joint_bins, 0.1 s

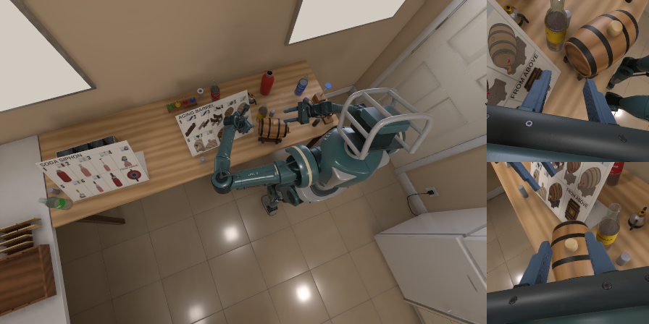R joints 42 24 -60 130 -142 67 17, 363 79 269, 35 74 -57, 91 -40 4, 46. L joints 71 83 -82 114 -67 54 -52, 410 275 237, 21 -59 -78, -95 -32 -1, 45. Torso joints 487. Base. Camera -90 590 1380, 25 -17 -95, -36 -93 7

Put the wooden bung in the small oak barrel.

130 128 130 131 131 131 129 108 128 128 128 128 128 128 128 105 128 128 128 128
